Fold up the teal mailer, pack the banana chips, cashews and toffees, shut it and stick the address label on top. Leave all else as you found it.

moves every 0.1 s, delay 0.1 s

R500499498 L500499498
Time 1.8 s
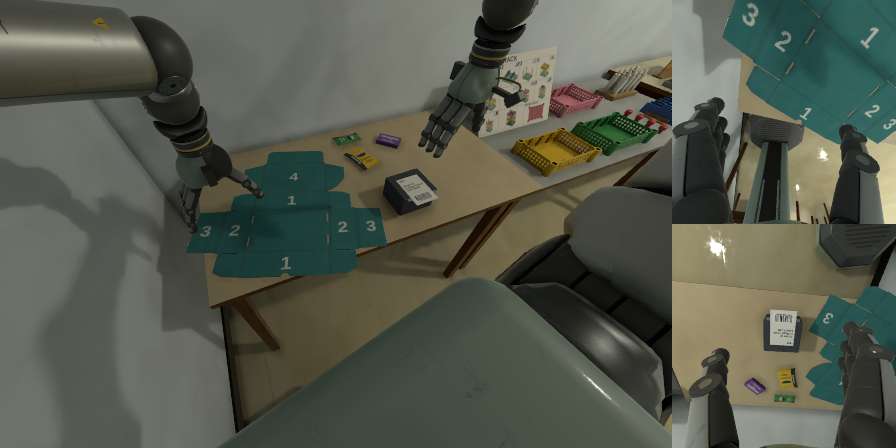C552 R570586375499600500415500448126t500425645i523574647m500574647r477574647e598497305 L442605340499600501585500552126t500576645i523426647m500426647r477426647e420511270 E468552

E510502
E535506
E568512
E594516
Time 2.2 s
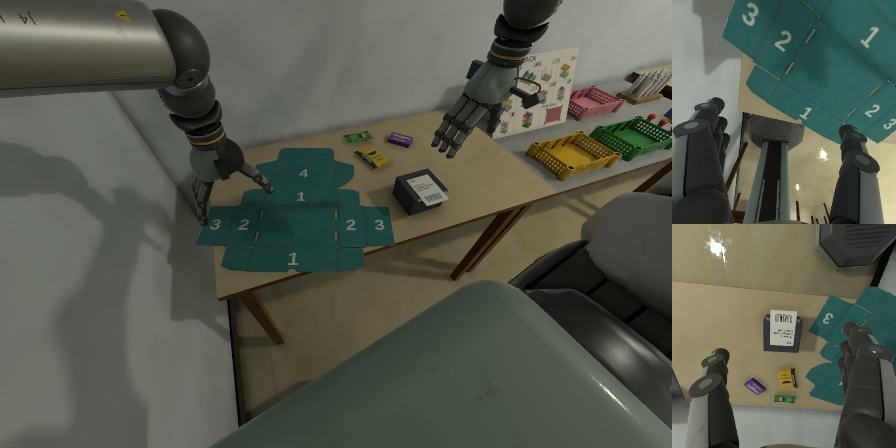C553 R588585366499600500409500459126t500425645i523574647m500574647r477574647e607497292 L457605347499600500591500541126t500576645i523426647m500426647r477426647e425511280 E475553

E602518
L499499499 E590515
E559510
hold
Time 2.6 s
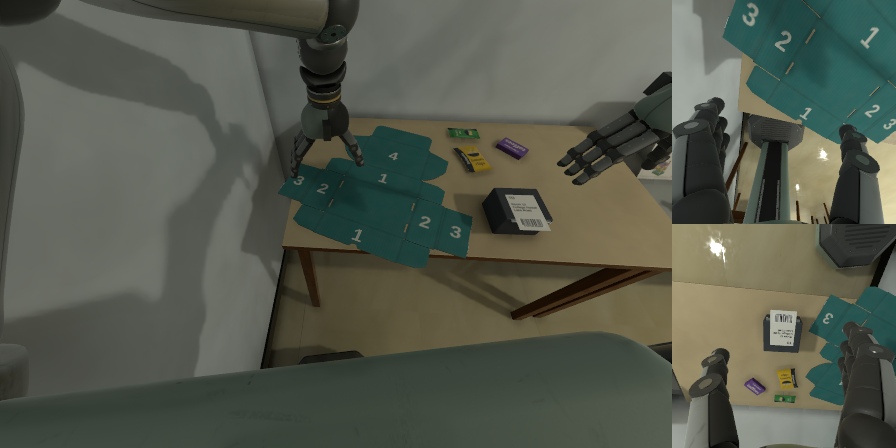C557 R634584323500600500400500497126t500425645i523574647m500574647r477574647e623496248 L505603356500600501600500503126t500576645i523426647m500426647r477426647e451509306 E498557

hold
hold
hold
hold
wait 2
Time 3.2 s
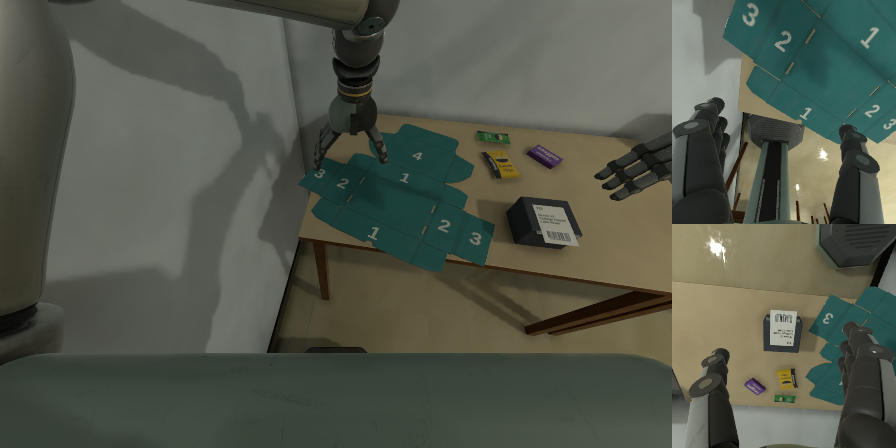C557 R637584318500600500400500501126t500425645i523574647m500574647r477574647e624496243 L510603356500600501600500500126t500576645i523426647m500426647r477426647e454509308 E500557

R499496499 L499497499
R499490499e500492503 L499491499e502493501
R499484499e500485503 L499484499e502486501
R499479499e500480503 L499479498e502482501
R499475498e499478503 L499476498e502479500
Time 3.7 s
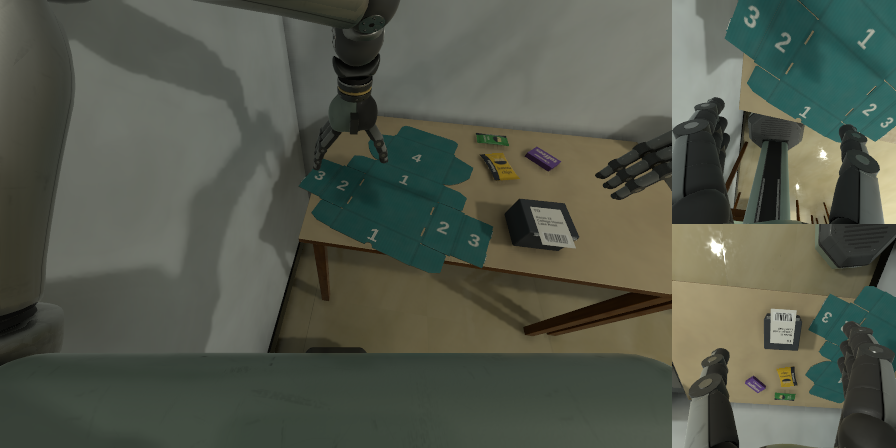C557 R637583318500600501400500501126t500425645i523574647m500574647r477574647e624495243 L510603356500600501600500500126t500576645i523426647m500426647r477426647e454509307 E500557

R499472499e498476503 L499473499e502477499
R499475499e499478503 L498476499e503479500
R499477499e499479503 L499477499e503480500
R499479499e500480503 L499479499e502481500
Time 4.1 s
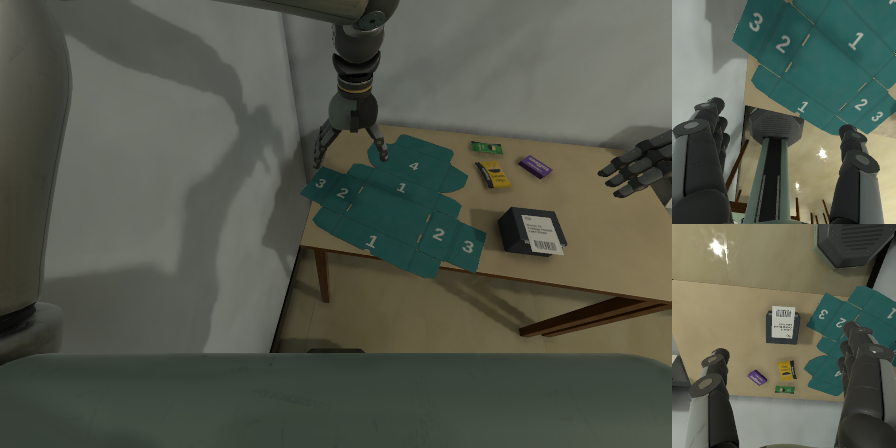C557 R638582318500600501400500501126t500425645i523574647m500574647r477574647e623494243 L510602356500600501600500500126t500576645i523426647m500426647r477426647e454507307 E500557

R498479498e500481503 L499480499e502482501
R498479498e500480503 L499480499e502481501
R499479499e500479503 L499479498e502480501
R499477499e500479503 L498478498e502480500
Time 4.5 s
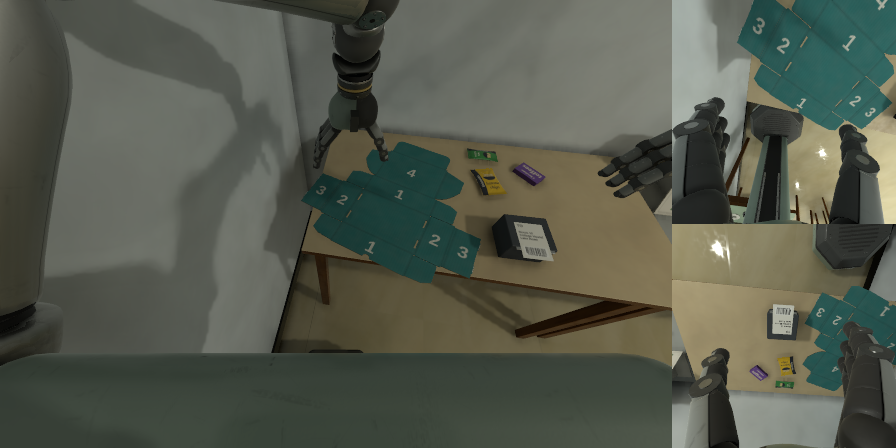C557 R637582318500600501400500501126t500425645i523574647m500574647r477574647e623494243 L510602356500600501600500500126t500576645i523426647m500426647r477426647e454507307 E500557

R499478499e500480503 L498479499e502481501
R499478499e500480503 L499478499e503481501
R499478498e500479503 L499478499e503480501
R499478498e500479503 L499478498e502480501
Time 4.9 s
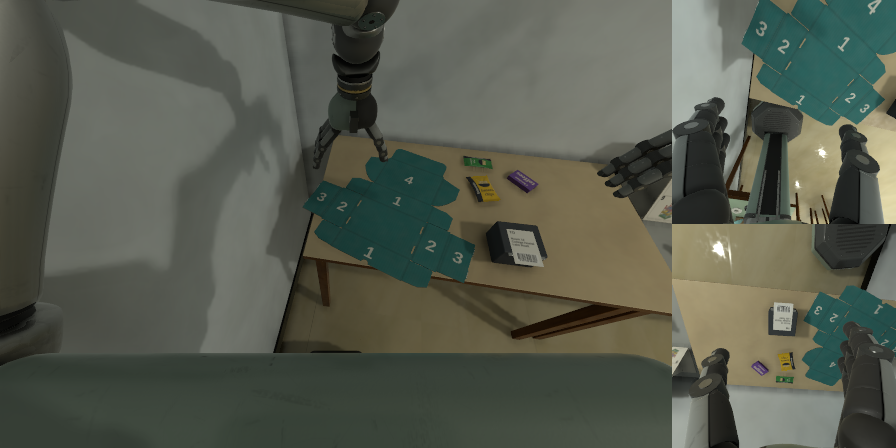C557 R637582318500600501400500501126t500425645i523574647m500574647r477574647e623495243 L510602356500600501600500500126t500576645i523426647m500426647r477426647e454509307 E500557

R498481499e501480503 L499481498e502482501
R498486499e502484504 L499487499e502486502
R499493499 L499493499
hold
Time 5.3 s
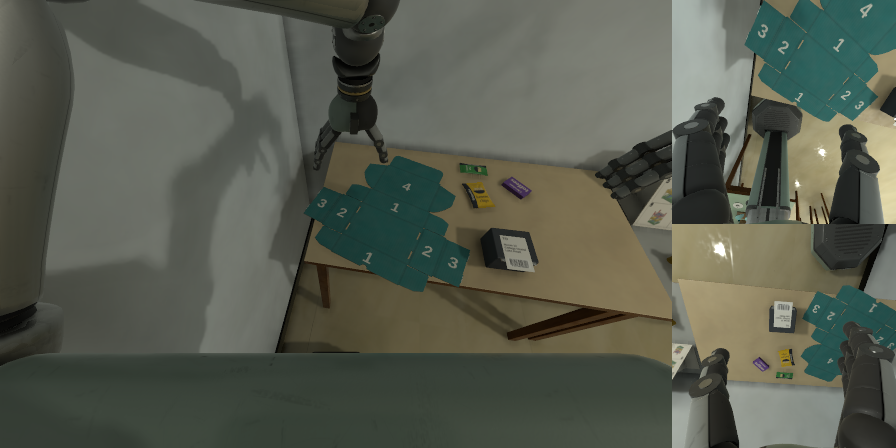C557 R637584318500600501400500501126t500425645i523574647m500574647r477574647e624496243 L510604356500600501600500500126t500576645i523426647m500426647r477426647e454509308 E500557

hold
hold
hold
hold
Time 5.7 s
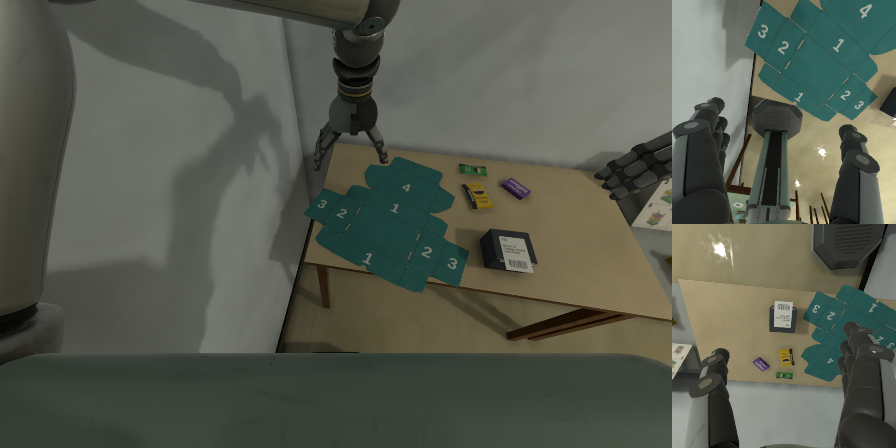C557 R637584318500600500400500501126t500425645i523574647m500574647r477574647e624495243 L510603356500600501600500500126t500576645i523426647m500426647r477426647e454509307 E500557

R499498498
R500500497500499500500
R503503494501498500500
R505507491501497501500
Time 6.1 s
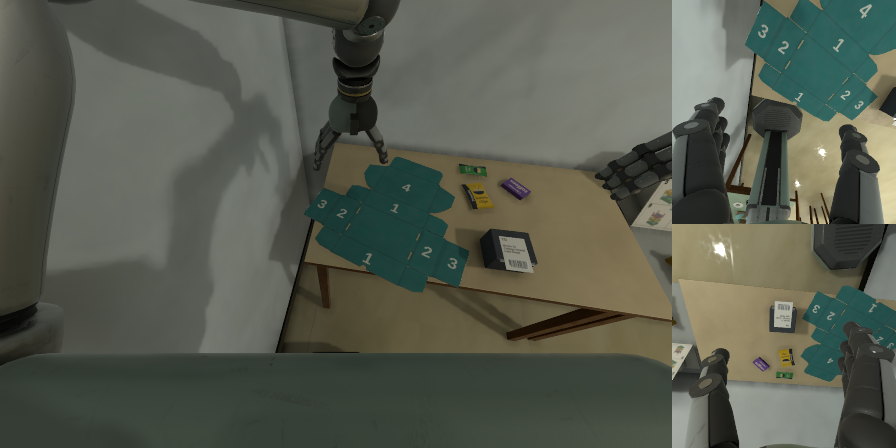C557 R638584318500600500400500500126t500425645i523574647m500574647r477574647e624496243 L510603356500600501600500500126t500576645i523426647m500426647r477426647e454509307 E500557

R507511488501496502500
R508515485501494502500
R508519484502492502500e515517487
R506523483502491502500e517521486
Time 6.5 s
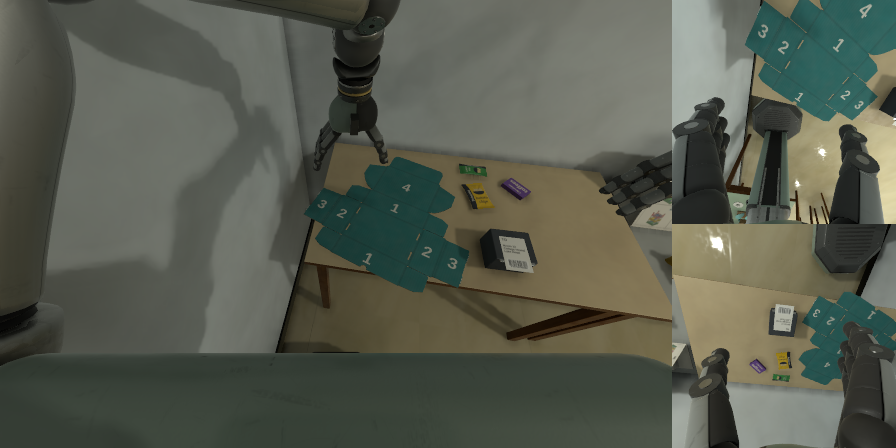C557 R641589313497600502400497494126t500425645i523574647m500574647r477574647e628499238 L510603356500600501600500500126t500576645i523426647m500426647r477426647e454509307 E500557

R503529482502489503500e517524486
R499533483502486504500e518527487
R494537484503484504500e518532488
R488540487503482504500e518535490
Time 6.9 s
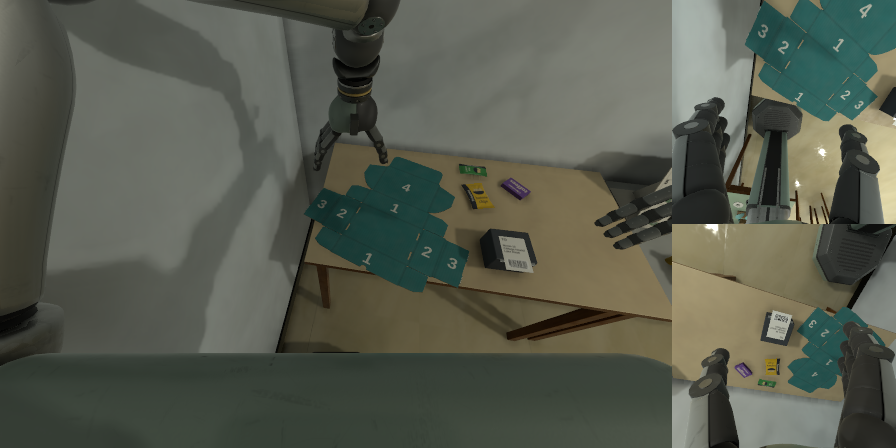C557 R643602306492600504403493477126t500425645i523574647m500574647r477574647e635510231 L510603356500600501600500500126t500576645i523426647m500426647r477426647e454509308 E500557

R480544489504479505500e517539493
R472545493504477505500e516541498 L498499499
R464545497505474505500e515545502
R457542501507472505500e512545506
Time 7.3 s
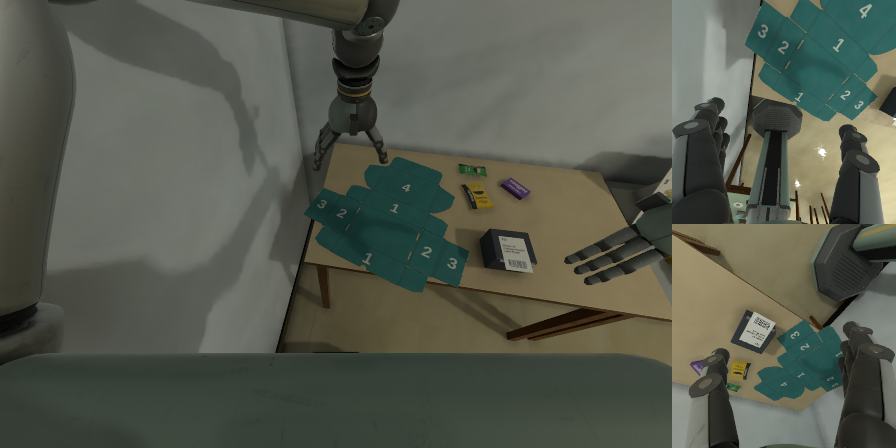C557 R634622302483598506416488448126t500425645i523574647m500574647r477574647e642526227 L510603356500600501600500500126t500576645i523426647m500426647r477426647e453509308 E500557

R449538504508470505500e509546512
R443535507509467504500e507546518
R440529509510466503500e504542524
R436524509511464502500
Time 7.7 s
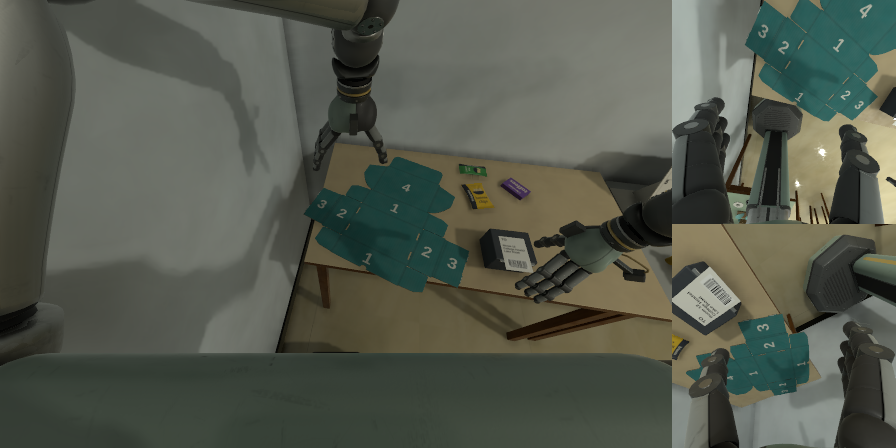C557 R609642305472596506455493411126t500425645i523574647m500574647r477574647e647550234 L510603356500600501600500500126t500576645i523426647m500426647r477426647e453509308 E500557

R435518509512463501500
R436513507513462500500e495530537
R439508506513462499500e492522540
R443504505514462498500e490514541
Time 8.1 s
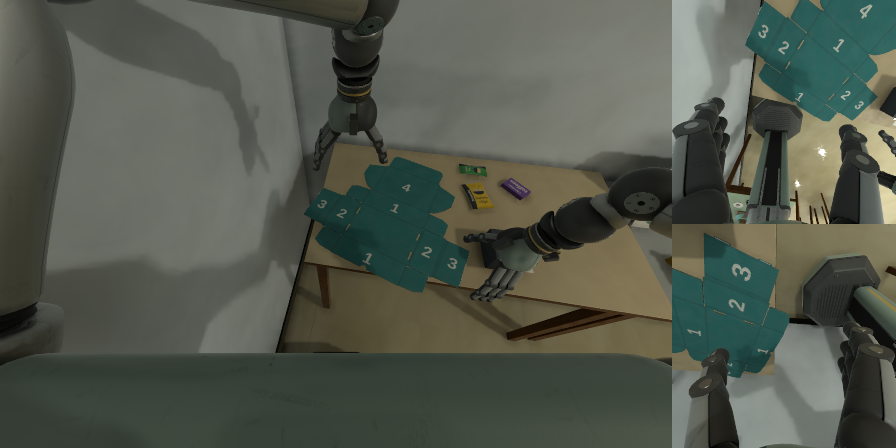C557 R585649309468594506504507400126t500425645i523574647m500574647r477574647e646561245 L510603356500600501600500500126t500576645i523426647m500426647r477426647e454509308 E500557

R447502502514463497500e488509541
R454499500514465496500e487505538
R459497498514465495500e486501537
R465496496513467495500e484497535
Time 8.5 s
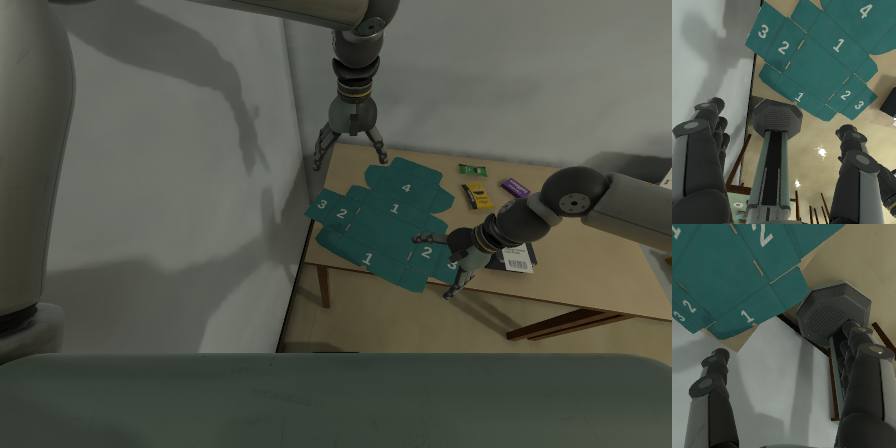C557 R560650311469595508562526426126t500425645i523574647m500574647r477574647e640565266 L510603356500600501600500500126t500576645i523426647m500426647r477426647e454509307 E500557

R472496496512470494500e485492532
R477496496511473494500e485490529
R482496496510475494500e486489525
R486497496509478494500e486489522
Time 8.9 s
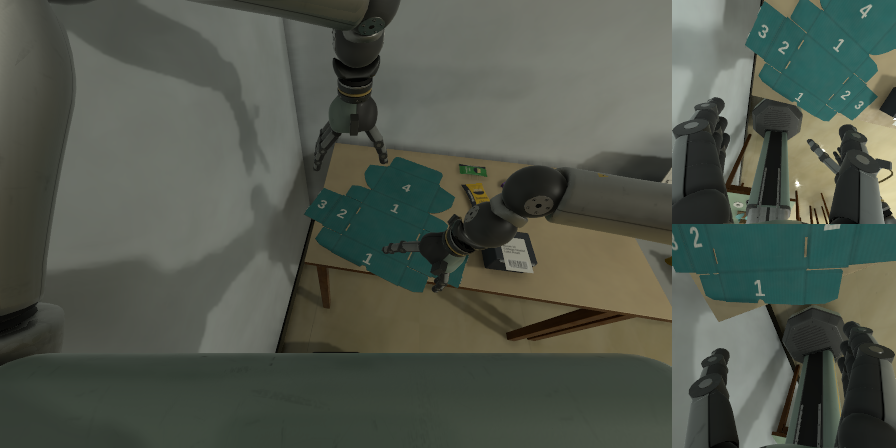C557 R549649310473596512588529461126t500425645i523574647m500574647r477574647e635562276 L510603356500600501600500500126t500576645i523426647m500426647r477426647e454509307 E500557

R490497496508481494500e488491518
R492497497506484495500e491491515
R494497497505488496500e493491512
R496498498504491497500e495494508
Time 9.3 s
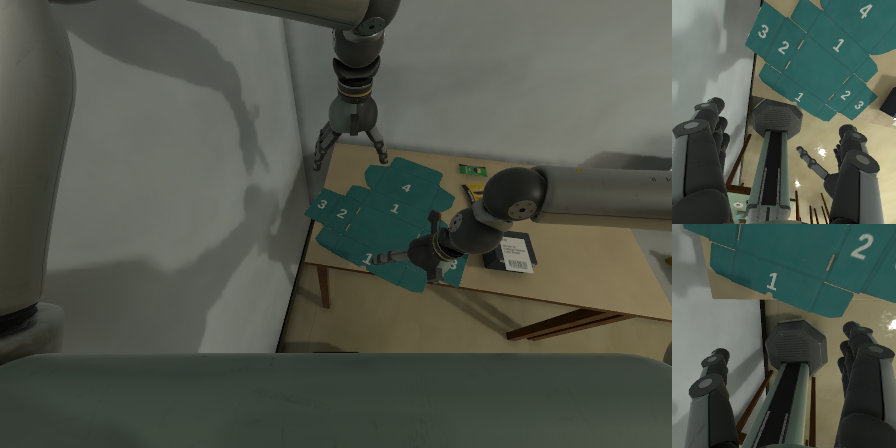C557 R545648309478596516597523495126t500425645i523574647m500574647r477574647e629557286 L510603356500600501600500500126t500576645i523426647m500426647r477426647e454509307 E500557

R498498498502494498500e496496504
hold
hold
hold
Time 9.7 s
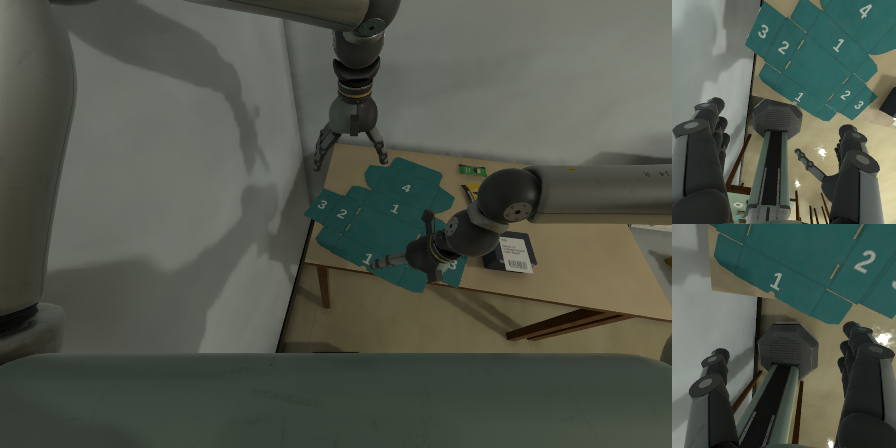C557 R544648309479596517598521503126t500425645i523574647m500574647r477574647e629556287 L510604356500600501600500500126t500576645i523426647m500426647r477426647e454510308 E500557

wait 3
R498498499
R498498498
hold
hold
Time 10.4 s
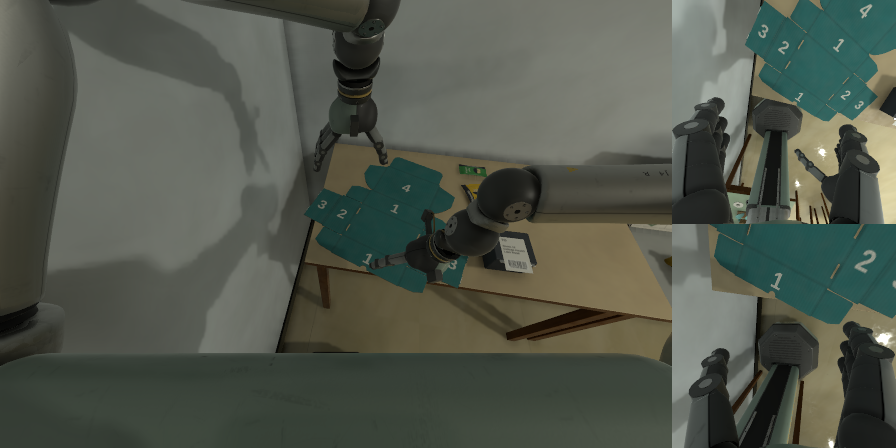C557 R544648308479596517598521503126t500425645i523574647m500574647r477574647e628556287 L510604356500600501600500500126t500576645i523426647m500426647r477426647e454510308 E500557

hold
B500498501
B501493504
B503486509
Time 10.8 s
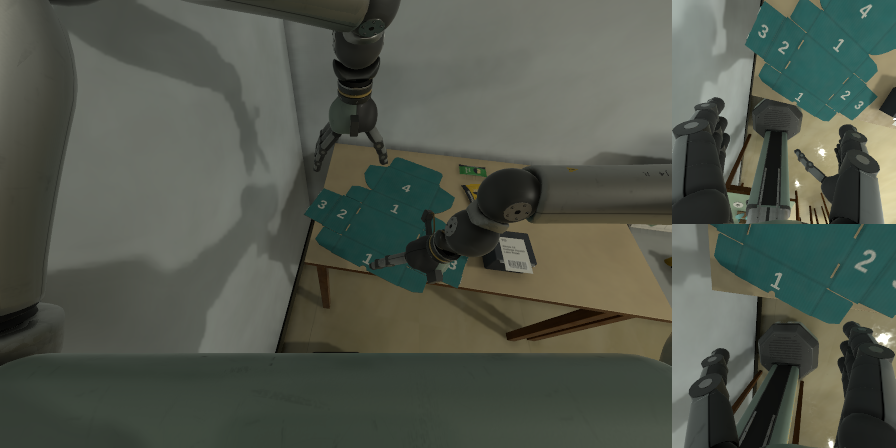C557 R544648309479596517598521503126t500425645i523574647m500574647r477574647e629556287 L511604356500600501600500500126t500576645i523426647m500426647r477426647e455510308 E500557

B505479514
R501500500 B506472518
B507466521
B509460525
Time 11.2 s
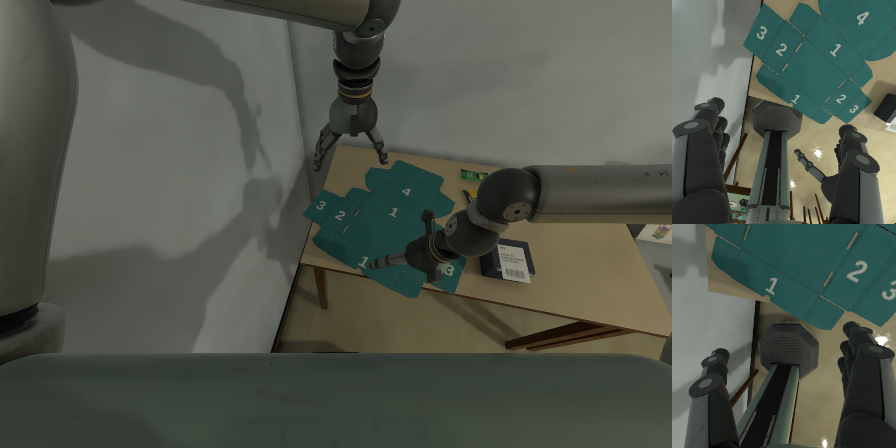C557 R544648309479596517598521503126t500425645i523574647m500574647r477574647e628556286 L511604356500600501600500500126t500576645i523426647m500426647r477426647e454510308 E500557

B510456529
B512451532
B513446535
B513443537
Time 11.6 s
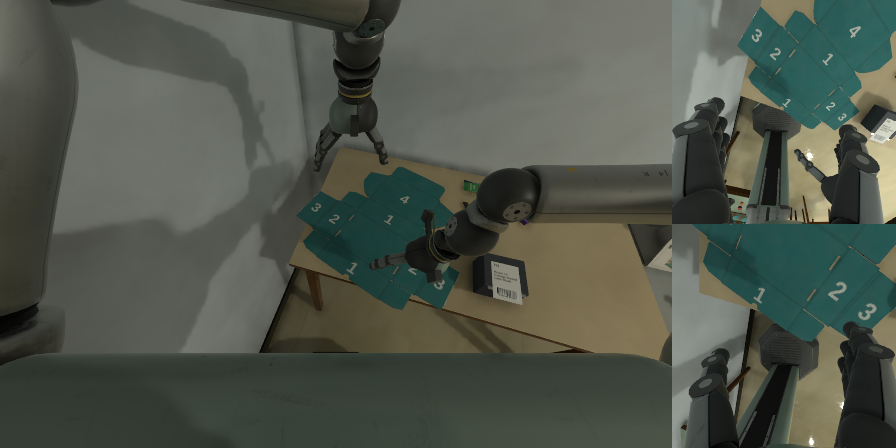C557 R544648309479596517598521503126t500425645i523574647m500574647r477574647e629556287 L511604356500600501600500500126t500576645i523426647m500426647r477426647e455510308 E500557

B514440539
B515437540
B515437540
B515436541
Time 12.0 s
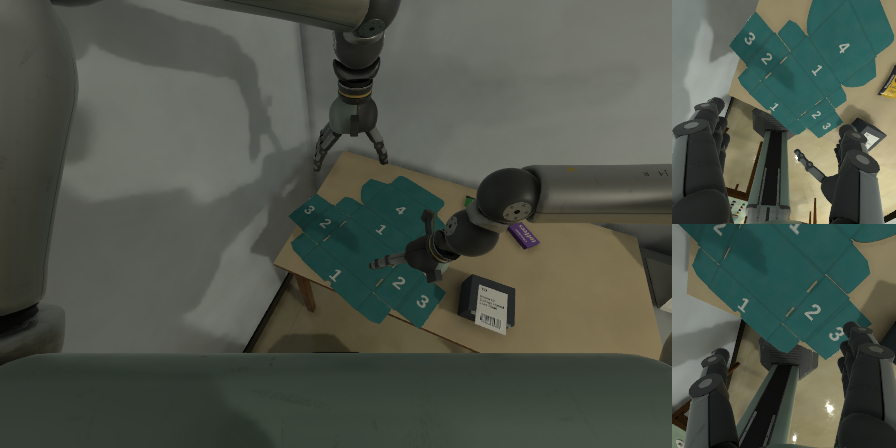C557 R544648309479596517598521503126t500425645i523574647m500574647r477574647e628556287 L510604356500600501600500500126t500576645i523426647m500426647r477426647e454510308 E500557

B515436541
B515437541
B514439540
R498499499 B514441539
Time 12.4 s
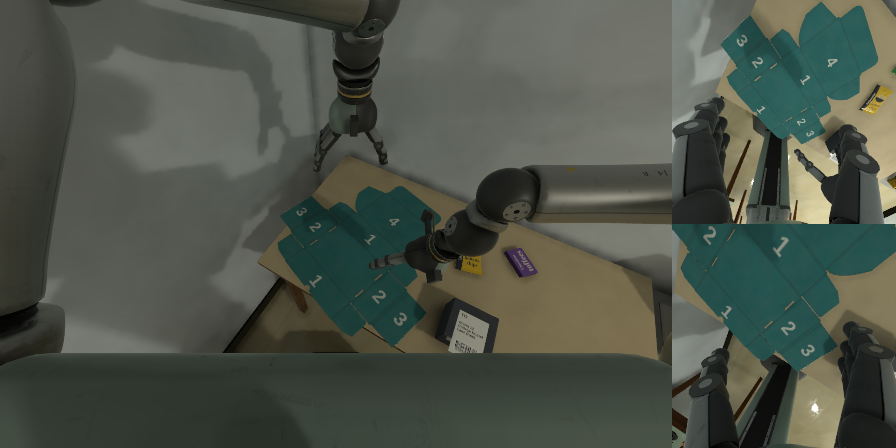C557 R544648309479596517598521503126t500425645i523574647m500574647r477574647e628556287 L510604356500600501600500500126t500576645i523426647m500426647r477426647e454510308 E500557

B513444536
B512448533
B511452531
B510457528
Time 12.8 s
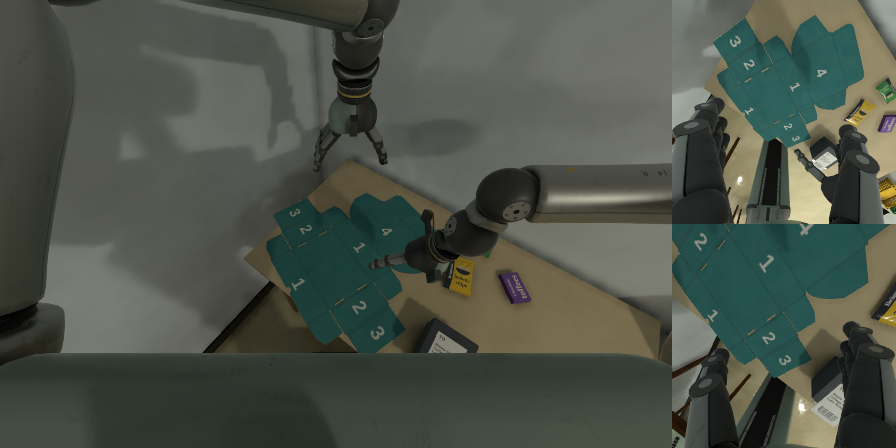C557 R543648309479596517598521503126t500425645i523574647m500574647r477574647e626556285 L510604356499600501600501500126t500576645i523426647m500426647r477426647e452510308 E500557

B509462524
B507468520
B505475517
B504482512
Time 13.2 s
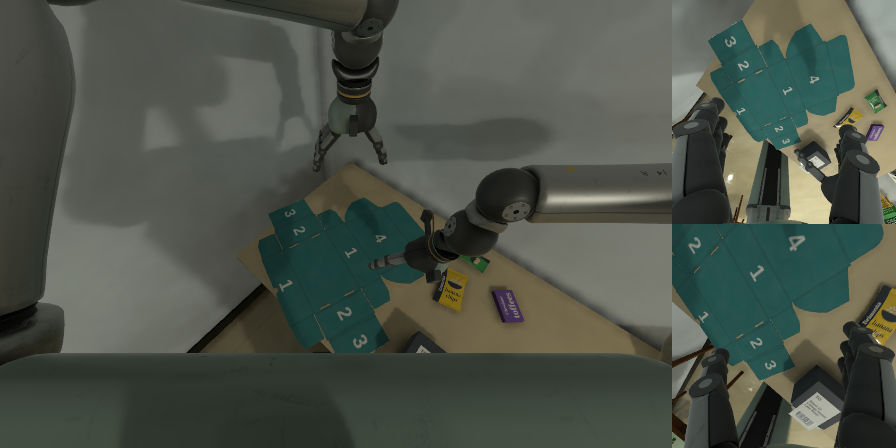C557 R543648308479596517598521503126t500425645i523574647m500574647r477574647e626556286 L510604356499600501600501500126t500576645i523426647m500426647r477426647e452509307 E500557

B503488508
hold
hold
hold
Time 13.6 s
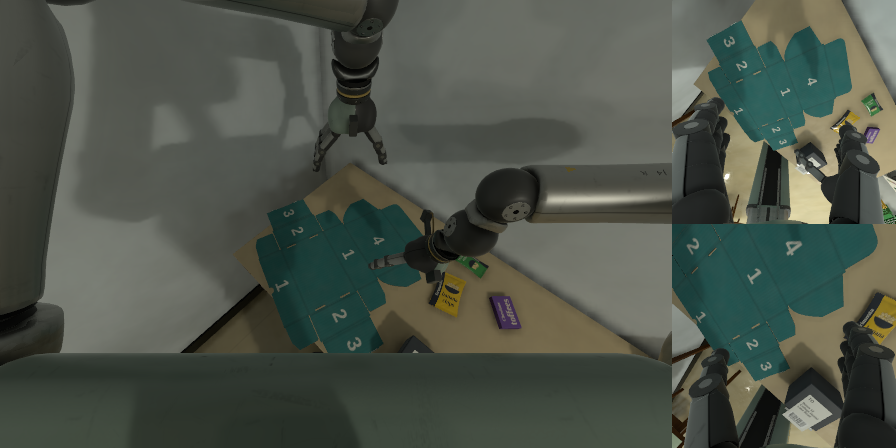C557 R543648308479596517598521503126t500425645i523574647m500574647r477574647e627556287 L510604356500600501600500500126t500576645i523426647m500426647r477426647e453509307 E500557

hold
hold
hold
hold
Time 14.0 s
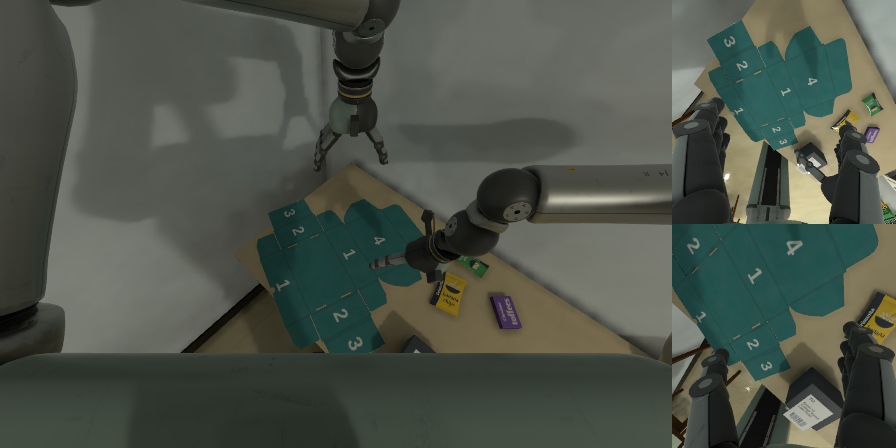C557 R544648309479596517598521503126t500425645i523574647m500574647r477574647e628556287 L510604356500600501600500500126t500576645i523426647m500426647r477426647e454510308 E500557

hold
hold
R494504496501500500500t500503500i500497500m500497500r500497500 L488510500502500499500t500497500i500503500m500503500r500503500
R490509493502500500500t500506500i500494500m500494500r500494500 L478520503503500498500t500493500i500507500m500507500r500507500
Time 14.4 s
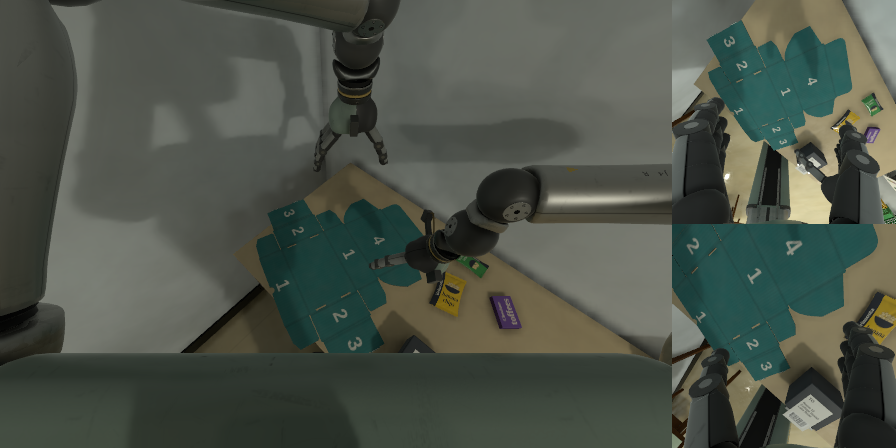C557 R543649308479596517598521503126t500425645i523573647m500573647r477573647e627556288 L509606356500600502600500500126t500575645i523427647m500427647r477427647e452510308 E500557

R487511491503500500500t500509500i500491500m500491500r500491500 L473525504503501497500t500490500i500509500m500509500r500509500
R487511492503500500500t500510500i500490500m500490500r500490500 L473525504504501497500t500489500i500510500m500510500r500510500
R489511492502500500500t500510500i500490500m500490500r500490500 L474524503504500497500t500490500i500510500m500510500r500510500
R489511491502500500500t500508499i500489499m500489499r500489499 L475524503504500497500t500492500i500511500m500511500r500511500
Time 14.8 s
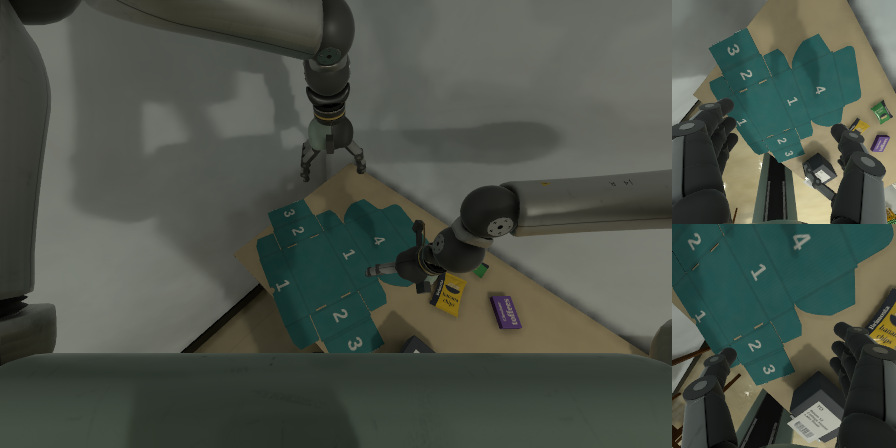C557 R539654305479596521598521504107t500437646i523561647m500561647r477561647e624561292 L498617359504600507600496499106t500563645i523439647m500439647r477439647e439515311 E500557

R489511491503500500500t500506499i500489499m500489499r500489499 L475524503504501497500t500494500i500511500m500511500r500511500
R488511492503500500500t500506500i500489500m500489500r500489500 L474525504503501497500t500495500i500511500m500511500r500511500
R488511492503501500500t500507500i500490500m500490500r500490500 L474524504503500498500t500494500i500511500m500511500r500511500
R489512492t500508499i500489500m500489500r500489500 L474525504504500498500t500493499i500511500m500511500r500511500e473521503
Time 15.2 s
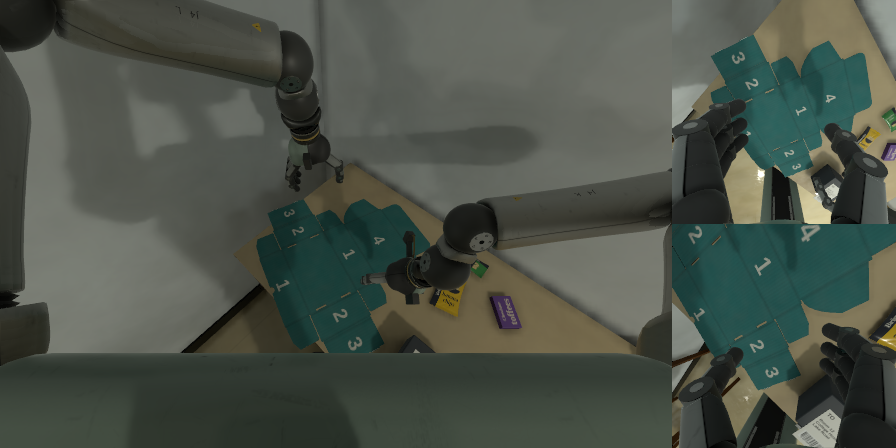C557 R534659302479595524598520504089t500443645i523549646m500549646r477549646e620565295 L488627361508599511600493497089t500557646i523451647m500451647r477451647e430519312 E500557

R490512493502500500500t500509500i500489500m500489500r500489500 L474524504504500497500t500491499i500511500m500511500r500511500e471523502
R489512493503500500500t500509500i500488500m500488500r500488500 L474525503504500497500t500491500i500512500m500512500r500512500e473521500
R490513493t500510500i500488500m500488500r500488500 L475524504504501497500t500490500i500512500m500512500r500512500e472524499
R491513493502500500500t500510500i500494500m500494500r500494500 L475524504504501498500t500490500i500505500m500505500r500505500e472527498
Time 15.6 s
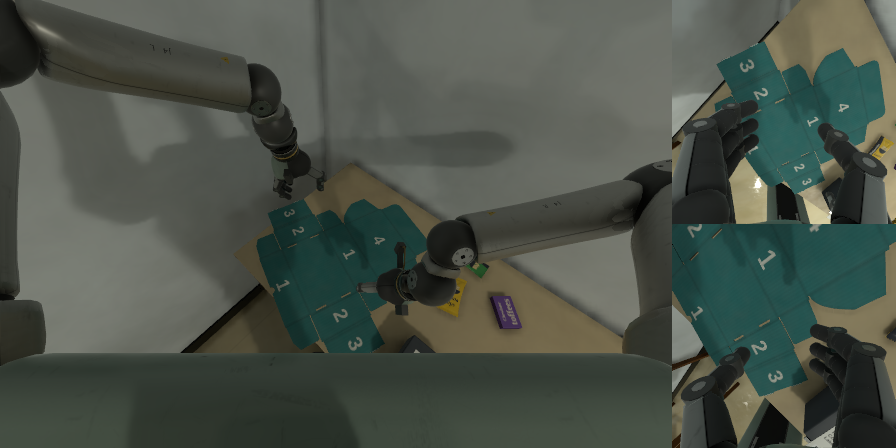C557 R530664300479594527598520504067t500452645i523536646m500536646r477536646e615571299 L478638363511598517599489496067t500549645i523464647m500464647r477464647e419527313 E500557

R493512494t500510500i500495500m500495500r500495500 L475524504504500498500t500490500i500505500m500505500r500505500e475526497
R495511495501500500500t500510500i500496500m500496500r500496500 L476524504504500497500t500490500i500504500m500504500r500504500e474529495
R496509497501500500500t500511500 L476523504504500497500t500489500e471534492
R496510497501500500500t500503500i500498500m500498500r500498500 L475524504504500498500t500497499i500503499m500503499r500503499e476531492
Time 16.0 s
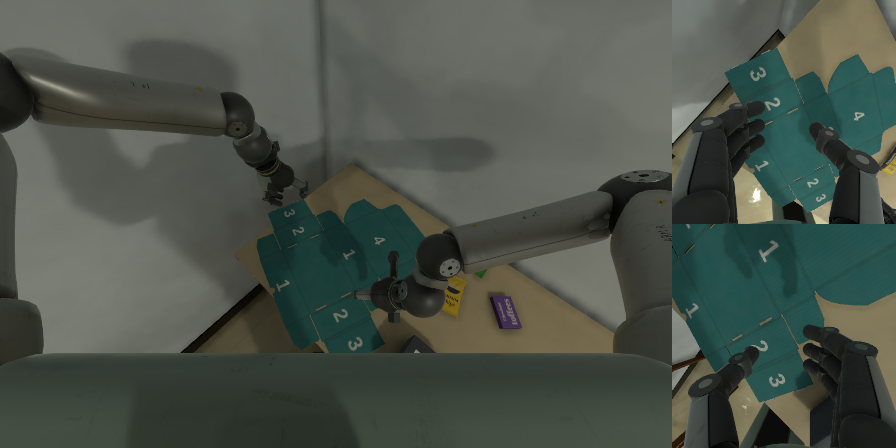C557 R527671298480593529598520505047t500464645i523529647m500529647r477529647e611578300 L465650366516596523599485495047t500536645i523471647m500471647r477471647e403543310 E500557

R497510497t500510498i500494499m500494499r500494499 L475525504504501498500t500490498i500506499m500506499r500506499
R498510497501500500500t500502500i500499500m500499500r500499500 L476525504504501497500t500498500i500501500m500501500r500501500
R498510498t500503499i500499500m500499500r500499500 L478526504503500497500t500497500i500501500m500501500r500501500
R498510498t500501500i500502500m500502500r500502500 L480527503503500498500i500498500m500498500r500498500e488527491
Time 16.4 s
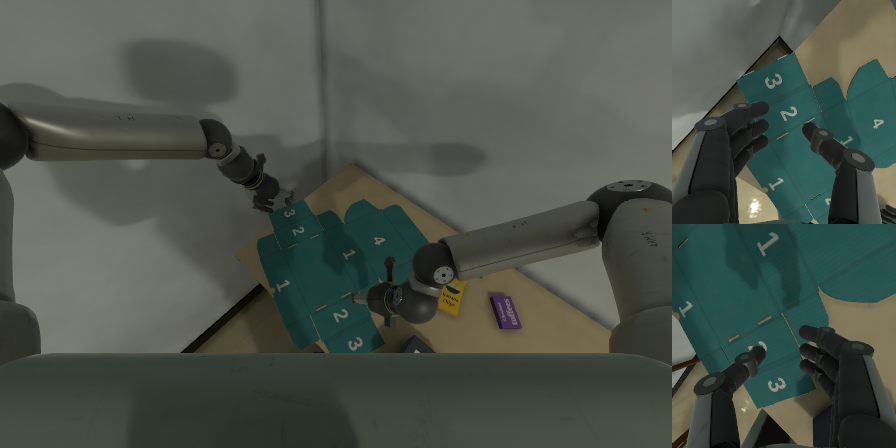C557 R526676297480593530598519505039t500469645i523526646m500526646r477526646e611582298 L455662368519594527598482493039t500531645i523474646m500474646r477474646e395552306 E500557

R499510499i500502500m500502500r500502500 L484525502503500499500t500499500i500498500m500498500r500498500e489526492
R500510500e502503498 L488522501502500499500e496518496
R501510499 L494519501501500499500
R501510499 L496521500
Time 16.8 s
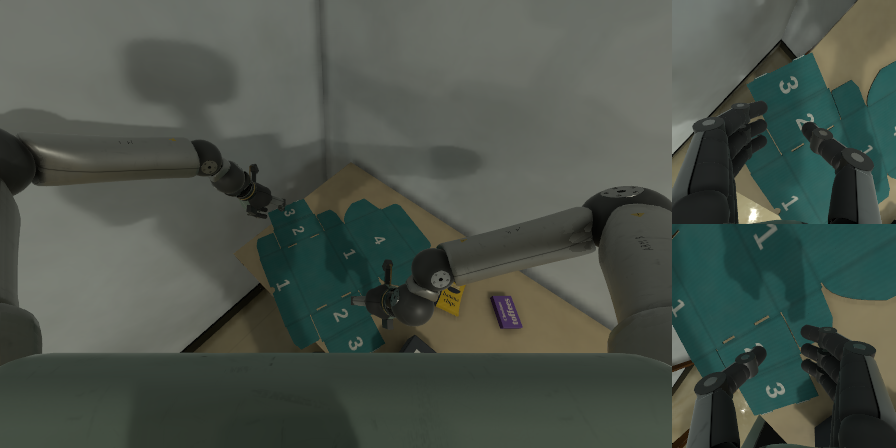C557 R526680297480593530598519505040t500470644i523528646m500528646r477528646e611584297 L450672369521593529598480492040t500530645i523472646m500472646r477472646e393560304 E500557

R500511498 L499522499
R500510499 L500521499501500500500
R500511499 L500522499
R500510499 L500520499
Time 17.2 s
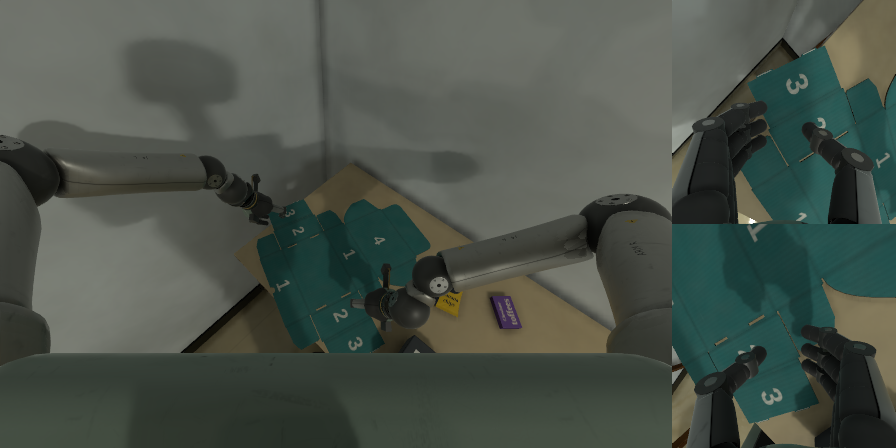C557 R526685297480593530598519505040t500470644i523528646m500528646r477528646e611586296 L449681369521593530598480492040t500530645i523472646m500472646r477472646e394565305 E500557

R500505499 L500511499
hold
L501499499
R500500499
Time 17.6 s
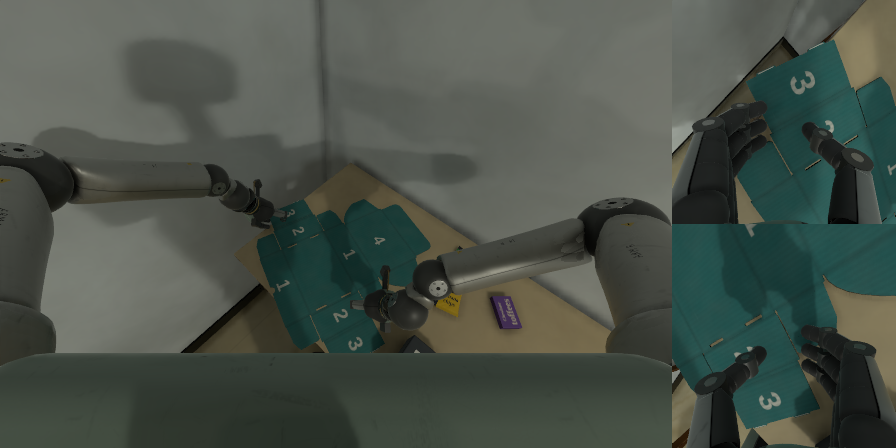C557 R526687297480593531598519505040t500470644i523528646m500528646r477528646e611587295 L449686370521593530598480492040t500530645i523472646m500472646r477472646e396569305 E500557

hold
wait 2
R501500499 L500498498
hold
hold
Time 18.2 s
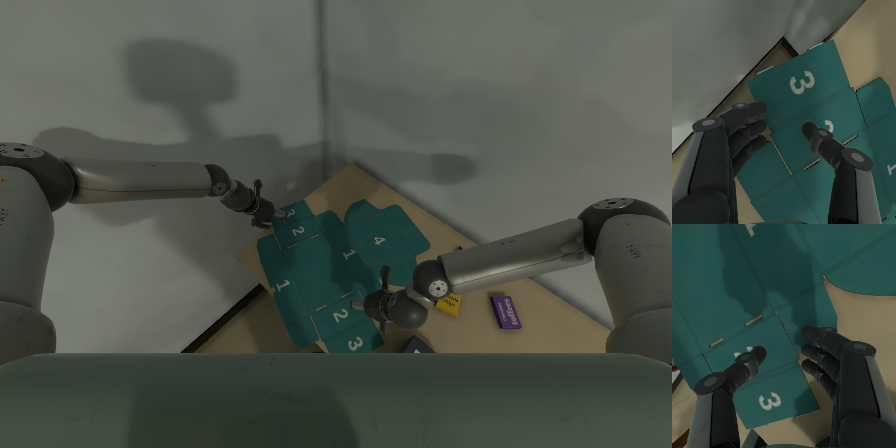C557 R526687297480593531598519505040t500470644i523528646m500528646r477528646e611587295 L449686369521593530598480492040t500530645i523472646m500472646r477472646e396568305 E500557

hold
R500503499 L500505498
R500507499 L500510497
R500509499 L500512496
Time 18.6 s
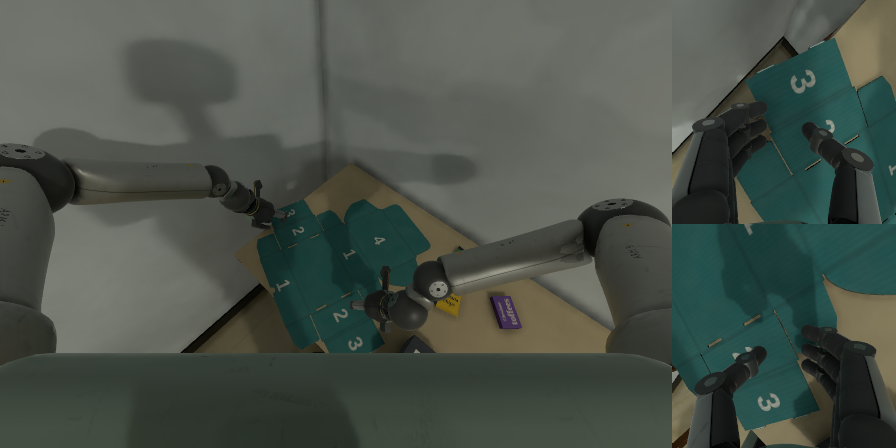C557 R526688297480593530598519505040t500470644i523528646m500528646r477528646e611588295 L449687369521593530598481492040t500530645i523472646m500472646r477472646e396569305 E500557

R501509499 L500510497
R500508499 L500506498
R500507499
R500505499
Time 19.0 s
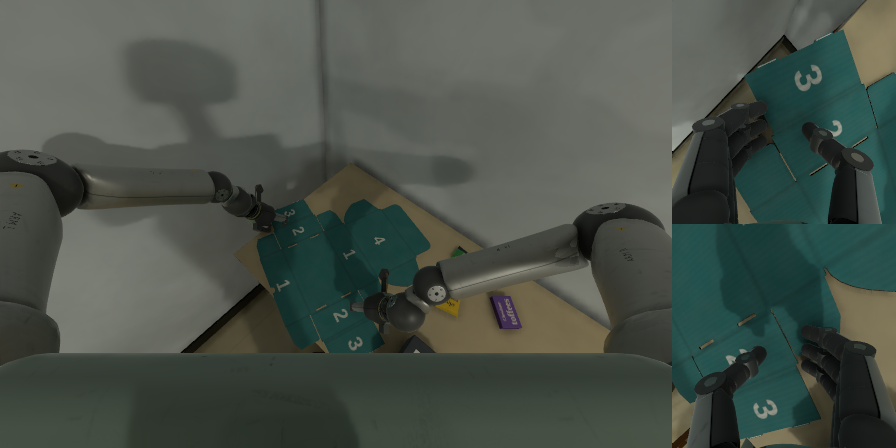C557 R526692297480593531598519505040t500470644i523528646m500528646r477527645e610590295 L449691369521593530598481492040t500530645i523472646m500472646r477473646e397572306 E500557

R500504499
Rr500502502 Lr500498501
Rr500503503
L501501498500500499500
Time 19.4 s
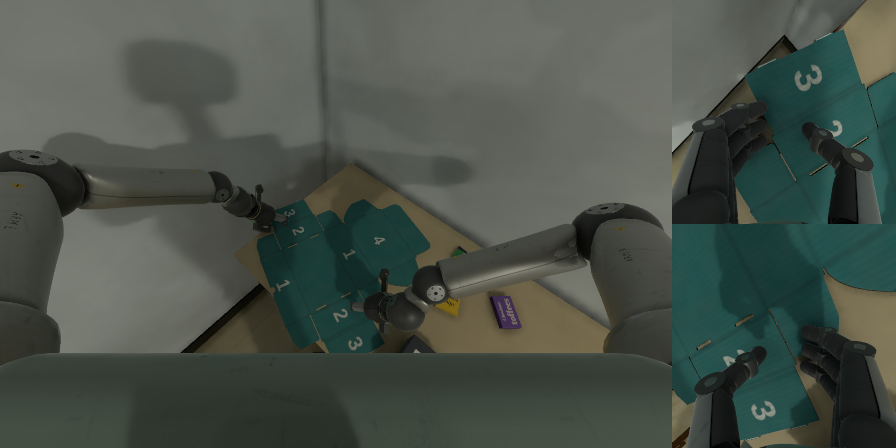C557 R526692297481593530598519505040t500470644i523528646m500528646r477525645e610590295 L449691369521593530598481492040t500530645i523472646m500472646r477473646e397572306 E500557

R495501500r500505503 L504501497
R493499501r500505503 L506501496r500498502
R497499505r500504503 L503501493
R502500509 L497501490
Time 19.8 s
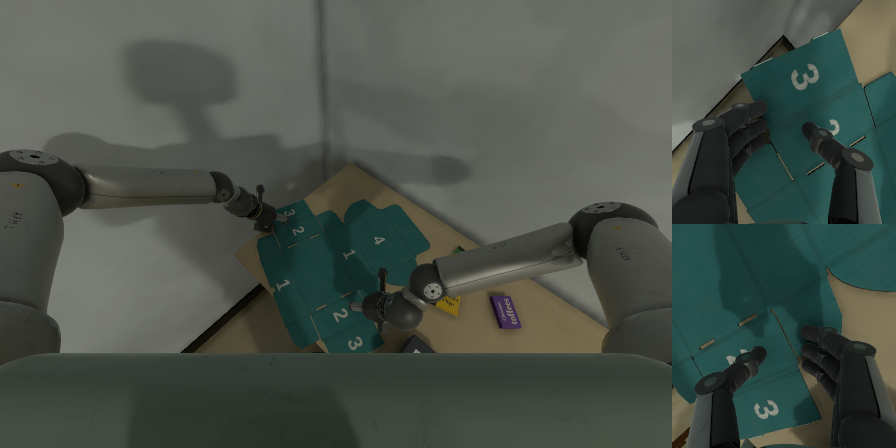C557 R525692298481593530598519505040t500470644i523528646m500528646r477528646e609590296 L450690368521593530598481492040t500530645i523472646m500472646r477472647e397572306 E500557

R508501514 L492502485
R512501518r500505502 L489501481
R513501520 L489501479r500497501
R513501521r500506502 L490502480
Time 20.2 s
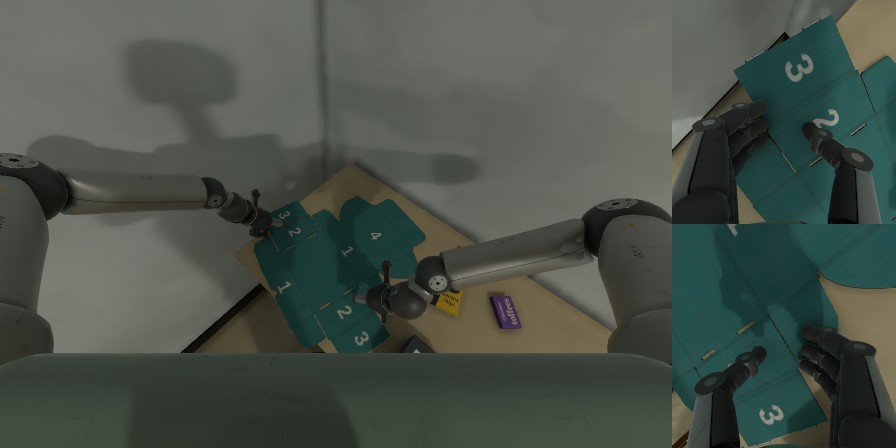C557 R530692304480593530598519505040t500470644i523528646m500528646r477525647e613586295 L446690362521593530598480492040t500530645i523472646m500472646r477473647e391571302 E500557

R513501523r500507502 L492502480
R513501524r500508502 L493502479r500496500
R512501525 L495501479
R512501526r500509502 L496501479
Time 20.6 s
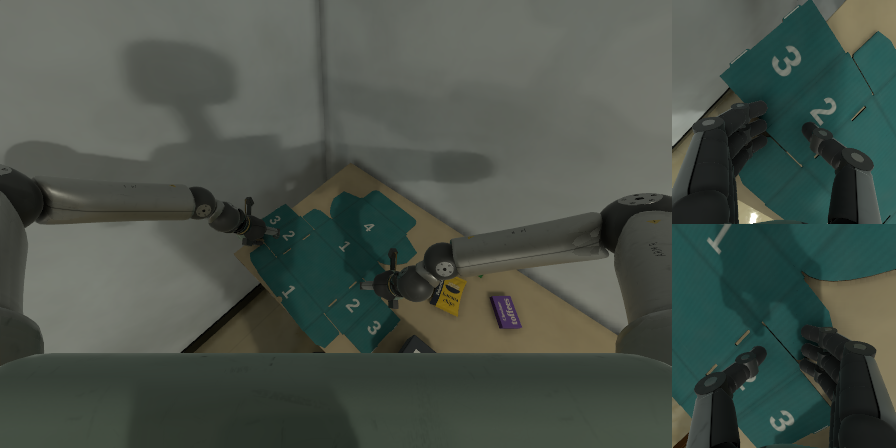C557 R534692313480593530598519505040t500470644i523528646m500528646r477526647e615583294 L443690355521593530598480492040t500530645i523472646m500472646r477473647e387570299 E500557

R511501525 L497501480e489506488
R511501526r500510501 L498501480e489508487
R511501527 L500501480e492503491
R511501527 L502501481e495502494
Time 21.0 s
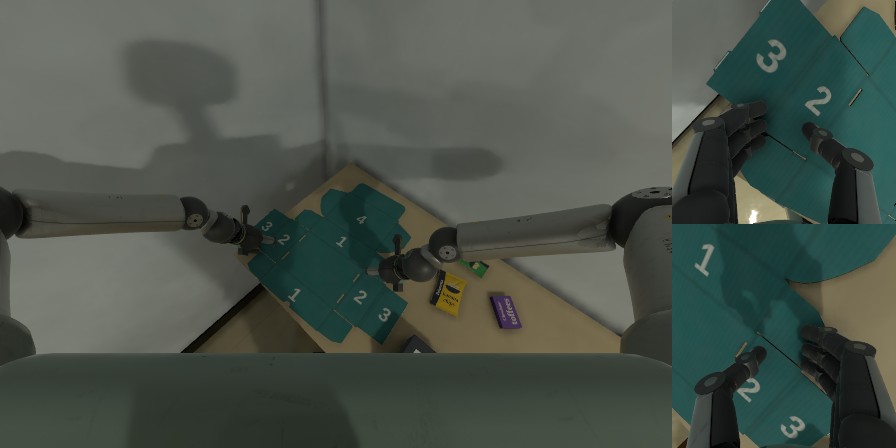C557 R539691324480593530598519505040t500470644i523528646m500528646r477527647e617580295 L442690347521593530598480492040t500530645i523472646m500472646r477471646e382571294 E500557

R510501527 L503501481e495502494
R510501528 L504501480r500498501
R509502528r500507502 L506501480
R508502529e493496507 L508501481r500499501
